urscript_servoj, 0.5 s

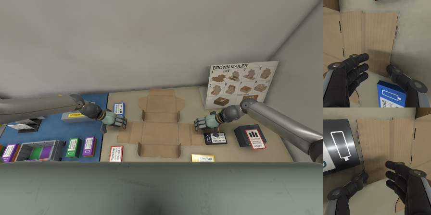R joints 25 53 -53 88 -57 -6 14, 426 -243 30, 2 46 -89, 3 89 46, 36, tips 0 -28 145, 23 26 147, 0 26 147, -23 26 147. L joints 63 55 -111 87 -33 12 28, 442 259 30, -1 -47 -88, 3 88 -47, 36, tips 0 28 145, 23 -25 147, 0 -25 147, -23 -25 147. Torso joints 904. Base. Head 0 60. Camera 120 0 814, 50 0 -87, 0 -100 0
servoj([0.4319, 0.9178, -0.9284, 1.5330, -1.0027, -0.1093, 0.2515]) # right
rq_move(183) # right
set_thumb([0.000, -0.028, 0.145]) # right
set_index([0.023, 0.026, 0.147]) # right
set_middle([0.000, 0.026, 0.147]) # right
set_ring([-0.023, 0.026, 0.147]) # right
servoj([1.1040, 0.9555, -1.9377, 1.5123, -0.5678, 0.2061, 0.4834]) # left
rq_move(182) # left
set_thumb([0.000, 0.028, 0.145]) # left
set_index([0.023, -0.025, 0.147]) # left
set_middle([0.000, -0.025, 0.147]) # left
set_ring([-0.023, -0.025, 0.147]) # left
set_torso([0.904])
set_base([0.000, 0.000, 0.0000])
set_head([0.0011, 1.0463])

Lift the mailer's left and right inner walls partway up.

servoj([0.4349, 0.8996, -0.9335, 1.5506, -1.0105, -0.1319, 0.2795]) # right
rq_move(201) # right
servoj([1.0967, 0.9399, -1.9281, 1.5275, -0.5664, 0.1931, 0.5004]) # left
rq_move(202) # left
set_thumb([0.000, 0.026, 0.145]) # left
set_index([0.023, -0.026, 0.147]) # left
set_middle([0.000, -0.026, 0.147]) # left
set_ring([-0.023, -0.026, 0.147]) # left
set_torso([0.903])
set_base([0.000, 0.000, -0.0002])
